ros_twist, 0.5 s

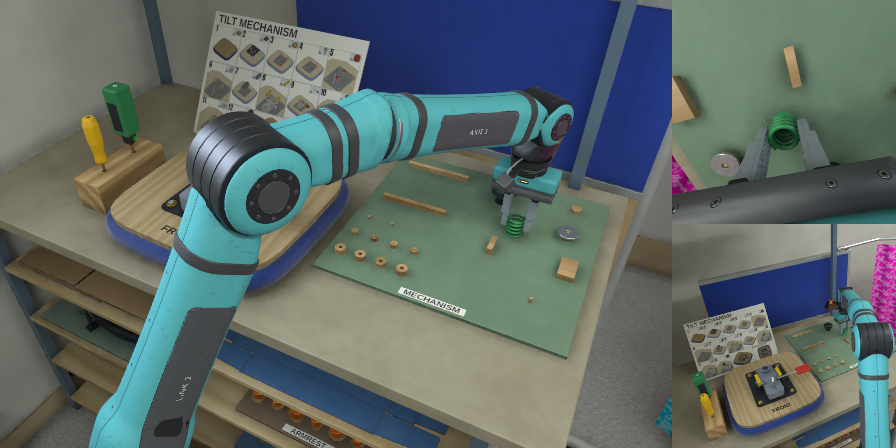R 349 -777 40, 0 0 -100, 70 71 0, 32. Base. Camera -415 -235 739, 76 -18 -63, -25 -97 -1

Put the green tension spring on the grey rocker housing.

twist: {linear: {x: 0.022, y: 0.073, z: 0.075}, angular: {x: 0.00, y: 0.00, z: 0.00}}
gripper: {position: 0.028}
cmd_vel: {linear: {x: 0.000, y: 0.000}, angular: {z: 0.000}}
